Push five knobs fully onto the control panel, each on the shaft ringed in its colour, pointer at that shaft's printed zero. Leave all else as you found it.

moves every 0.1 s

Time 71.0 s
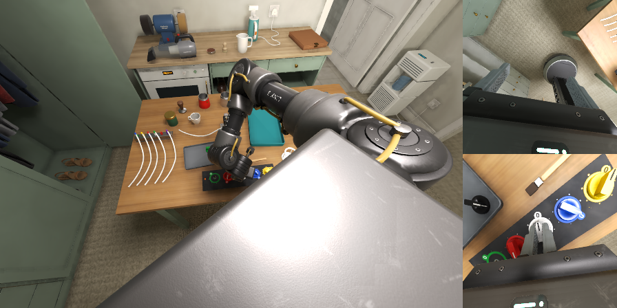C557 R515677338511593534595500470011e515575363 L353587242500600500578500562110e372493187 E462557

hold
hold
hold
R500503500500500500519
hold
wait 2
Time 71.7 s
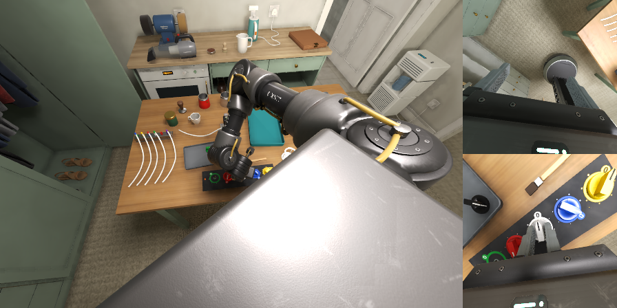C557 R515677338511593534595500470028e515575363 L353587242500600500578500562110e372493188 E462557

hold
hold
R501502501
R501494501
R499484502
R493476507499503503500
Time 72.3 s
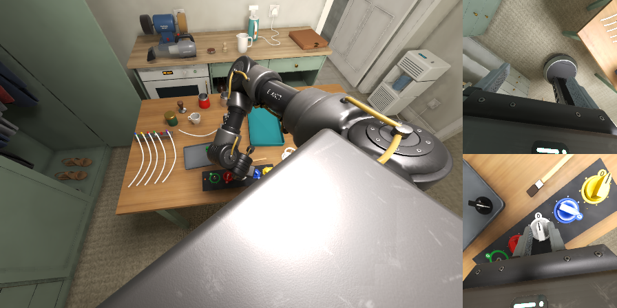C557 R515673338511593534595500470030e515573363 L353587242500600500578500562110e372493187 E462557

R485476513498507506500
R475483521495515514500e548475521
R467490529492523521500e573486521
R463495536490528525500e582493517
R464498537488529525500
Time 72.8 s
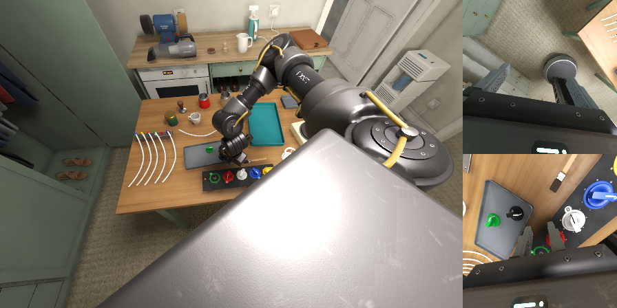C557 R501666350493597523578520440030e537563371 L353587242500600500578500562110e372493187 E462557

R463499536487529524500
R462500534485529523500
R461500534483529522500
R462502534481529522500
R463505535479528520500e514514496
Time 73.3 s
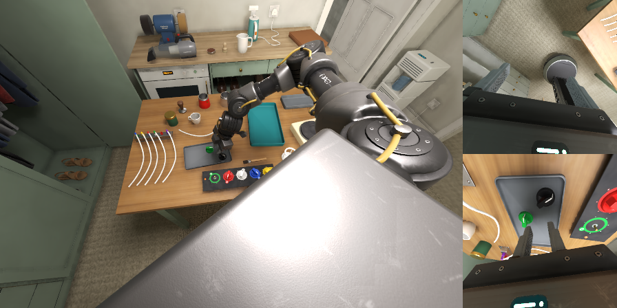C557 R483667367465593507531518407030e558567371 L353587242500600500578500562110e372493187 E462557

R465509533478527519500
R471514526483520514500
R480519517488513509500
R489514508495506504500
R496507503498503502500
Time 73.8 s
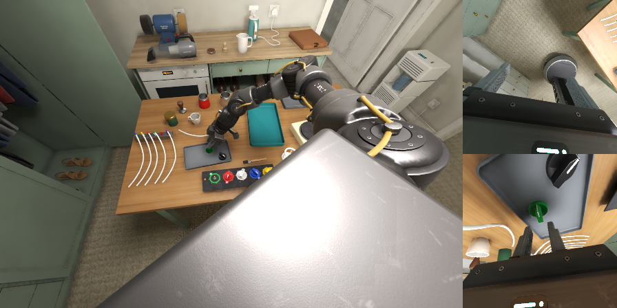C557 R472673377450587497505500400030e557576369 L353587242500600500578500562110e372493187 E462557

hold
hold
hold
R499509499
R497518498
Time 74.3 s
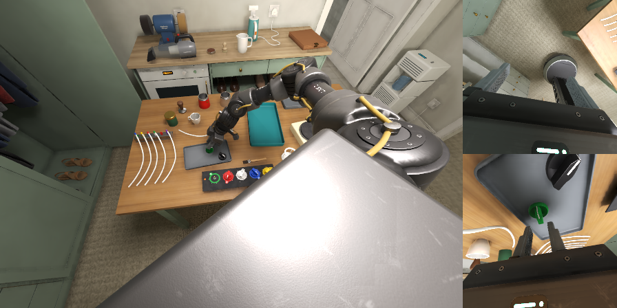C557 R472675377450587498505500400030e556577369 L353587242500600500578500562110e372493187 E462557

R498522498
R499520499
R500512500
hold
hold
hold
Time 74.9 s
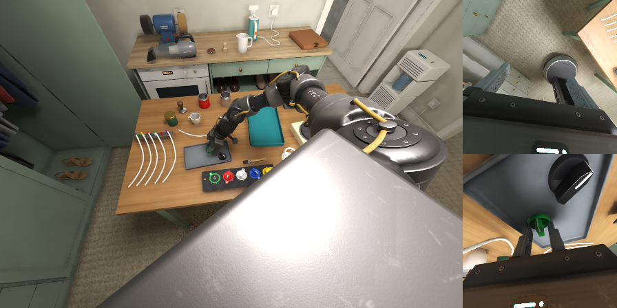C557 R471682376450587498505500400030e554582367 L353587242500600500578500562110e372493187 E462557

R500500500500500500470
hold
hold
hold
hold
hold
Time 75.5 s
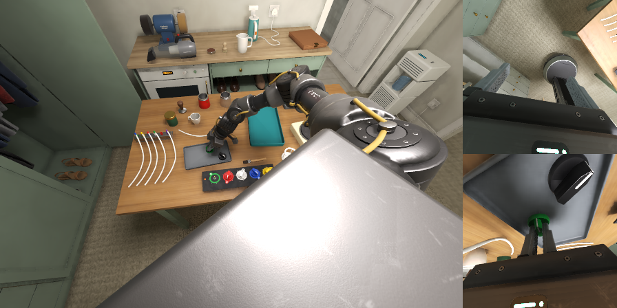C557 R471682376450587498505500400011e554582367 L353587242500600500578500562110e372493187 E462557

R500495499
R500485499
R500476500e506482506
R500470501
R500475500
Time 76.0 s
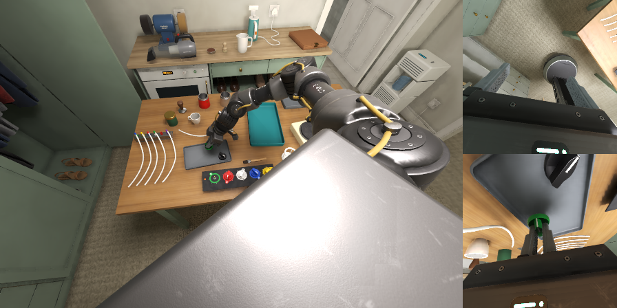C557 R471672376450587498505500400011e556576369 L353587242500600500578500562110e372493187 E462557

R500486500
hold
R500500500
hold
R501498499500499500500
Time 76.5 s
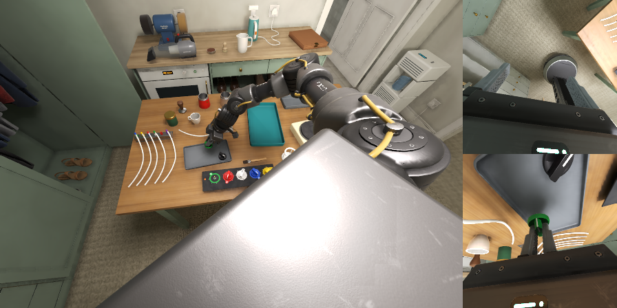C557 R471670376450587498505500400011e557574369 L353587242500600500578500562110e372493187 E462557

R502491494502494498500
R504483488505488495500
R504482481507478492500
R506487477508469489500
R506493475508464488500
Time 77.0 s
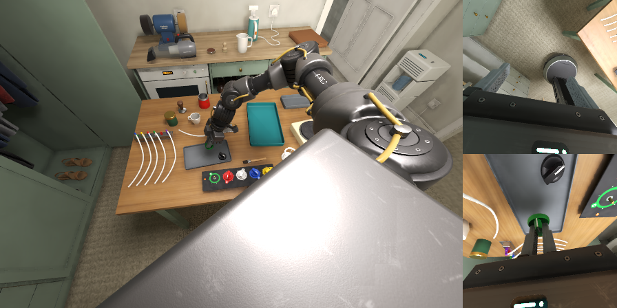C557 R473664369462592492538507408011e554567371 L353587242500600500578500562110e372493187 E462557

R506495476507463489500e469480503
R507497475505462489500e465480502
R507498475504461490500e463482500
R508499474502461491500
R507498475500462492500
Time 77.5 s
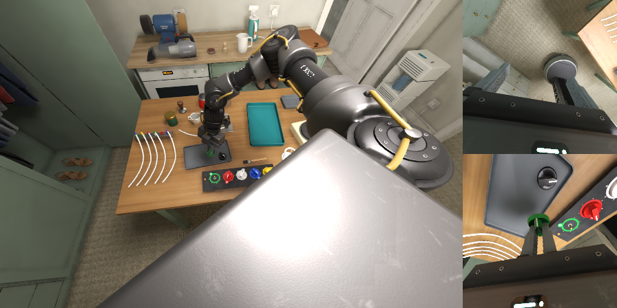C557 R477663358484597483583504444011e538559372 L353586242500600500578500562110e372493187 E462557

R507500475497462493500
R507500475496461494500
R507500475494461494500
R507500475492462495500e467499490
R506500475490463496500e469502489
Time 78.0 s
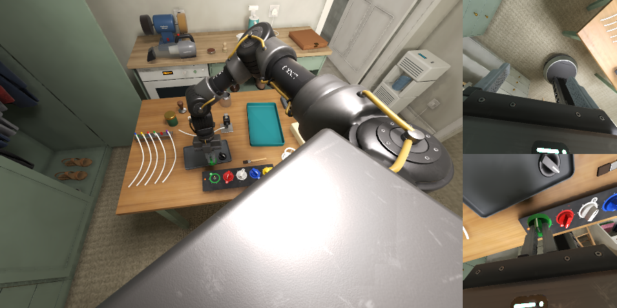C557 R480663344511595471599492512011e522557368 L353587242500600500578500562110e372493187 E462557

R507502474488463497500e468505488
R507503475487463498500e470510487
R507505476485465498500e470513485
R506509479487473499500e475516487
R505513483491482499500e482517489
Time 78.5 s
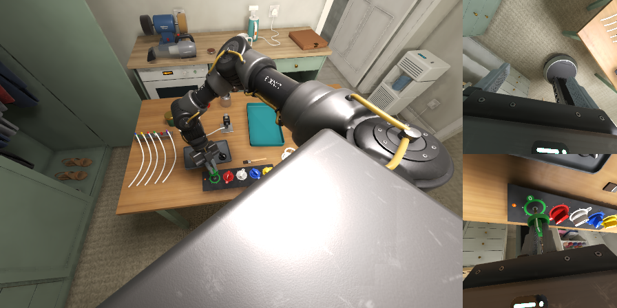C557 R484666333532587463577498563011e508561362 L353587242500600500578500562110e372493187 E462557

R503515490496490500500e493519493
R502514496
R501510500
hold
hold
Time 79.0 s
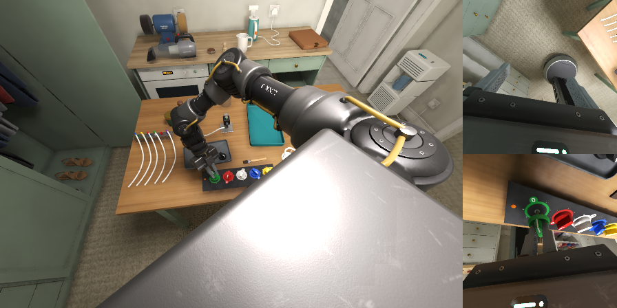C557 R484670331534587463574500568011e505567360 L353586242500600500578500562110e372493187 E462557

hold
R499502501
R498504502499501500500
R499505502
R500506501
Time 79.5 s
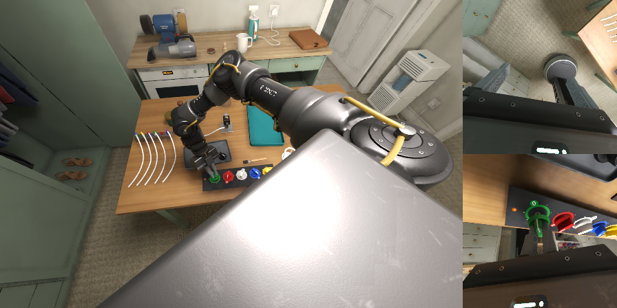C557 R484672332534586462574500567011e505568359 L353587242500600500578500562110e372493187 E462557

R500507500
R500507499
hold
R500503500
hold
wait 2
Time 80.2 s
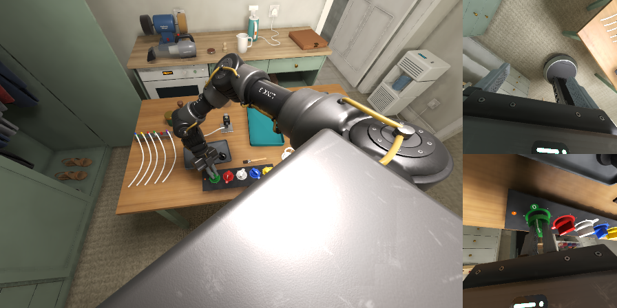C557 R484674332534586462574500567011e504570359 L353587242500600500578500562110e372493187 E462557

R500507500
R500513500
R500515500
R500516500
R500513500e500513497
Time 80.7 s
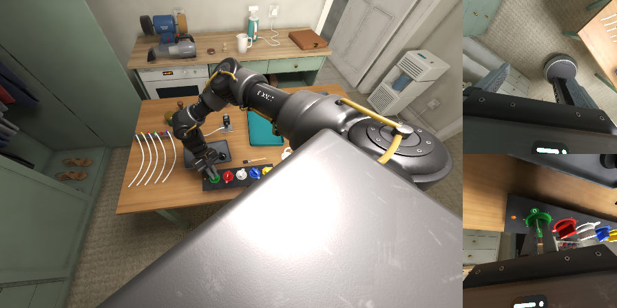C557 R483676333534586462574500567011e503572358 L353587243500600500578500562110e372493188 E462557

R500512500e502512498
R500508500e504508500
R500503500e505504502
R500499500e506501504
R500495500
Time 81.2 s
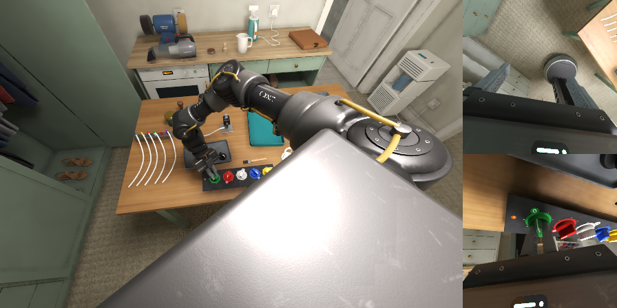C557 R484676332534586462574500567011e505573358 L353587242500600500578500562110e372493187 E462557

R500494500
R500495499
hold
hold
hold
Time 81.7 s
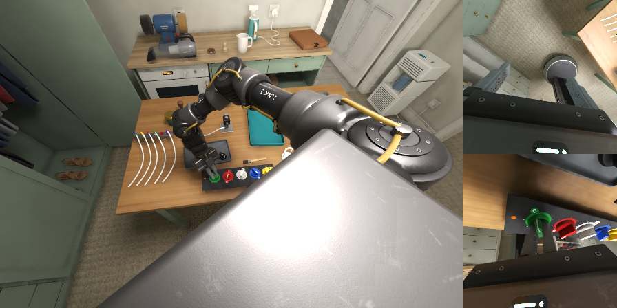C557 R484675332534586462574500567011e506572359 L353586242500600500578500562110e372493187 E462557

R500504500
R500508500
hold
hold
hold
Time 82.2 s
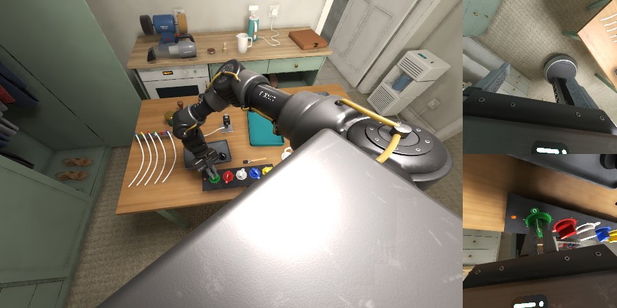C557 R483676332534586462574500567011e505573358 L353587242500600500578500562110e372493188 E462557

hold
R501504500500500500519
hold
hold
hold
R501502500
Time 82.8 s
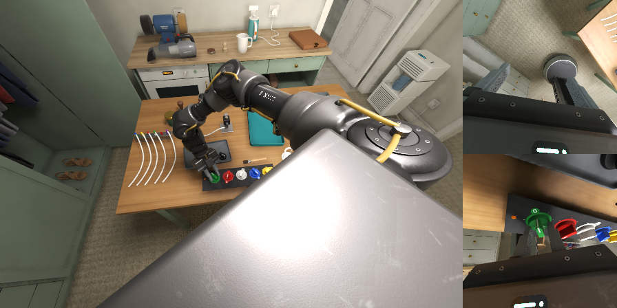C557 R483676332534586462574500567029e505573358 L353587242500600500578500562110e372493188 E462557

R501494500
R501482500
R500466500
R500455500
R500451499
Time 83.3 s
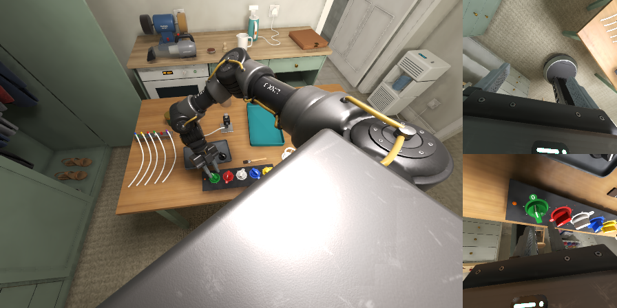C557 R483665332534586463574500567030e508566361 L353587242500600500578500562110e372493187 E462557

R500455499
R500465500
R501476501e502478503
R500488500
R500495500
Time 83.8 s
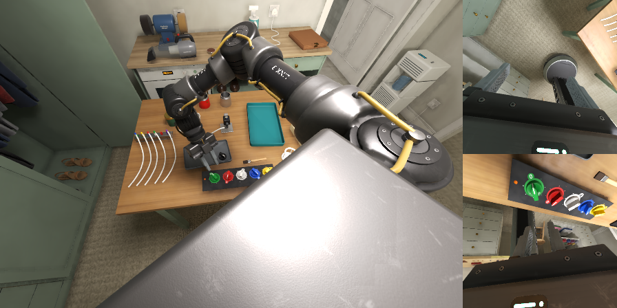C557 R483650332533587463574500567030e511554364 L353587242500600500578500562110e372493187 E462557

hold
hold
hold
hold
hold
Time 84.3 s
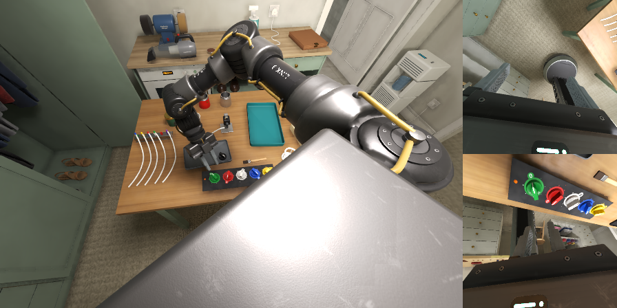C557 R483650332534586462574500567030e511554364 L353587242500600500578500562110e372493187 E462557

hold
hold
hold
hold
hold
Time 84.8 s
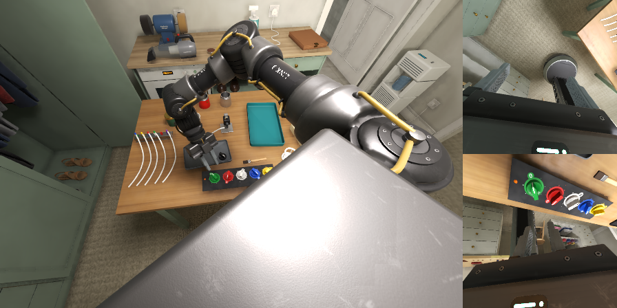C557 R483650332534586462574500567030e511554364 L353587242500600500578500562110e372493187 E462557

done
